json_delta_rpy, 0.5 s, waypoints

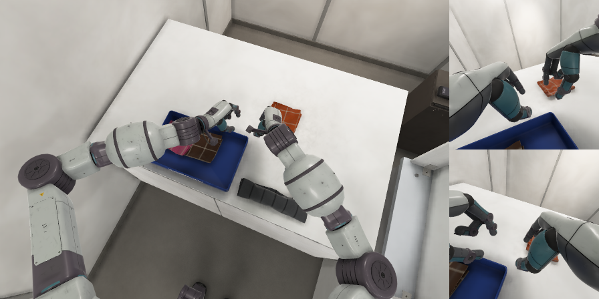R 878 119 913, 1 34 -94, 100 7 3, 30, tips 21 23 153, 22 93 154, 9 54 93. L 847 219 924, 30 -37 -88, -95 -4 -30, 23, tips 21 -28 153, 22 -88 155, 9 -55 93. Base. Camera 419 6 1847, 30 20 -93, 45 -89 -4

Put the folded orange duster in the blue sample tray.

{"right": {"position": {"x": 71.7, "y": -116.8, "z": -53.9}, "rotation": {"roll": -1.6, "pitch": 1.9, "yaw": -0.3}, "thumb": {"thumb_x": 0.2, "thumb_y": 0.2, "thumb_z": 0.0}, "index": {"index_x": -0.1, "index_y": -0.5, "index_z": 0.3}, "middle": {"middle_x": 0.0, "middle_y": 0.0, "middle_z": 0.1}}, "left": {"position": {"x": 71.1, "y": -114.0, "z": -29.3}, "rotation": {"roll": -0.9, "pitch": -7.9, "yaw": -1.2}, "grip": 0.20, "thumb": {"thumb_x": 0.2, "thumb_y": -0.4, "thumb_z": 0.0}, "index": {"index_x": -0.1, "index_y": -0.1, "index_z": 0.0}, "middle": {"middle_x": 0.0, "middle_y": 0.0, "middle_z": 0.1}}}
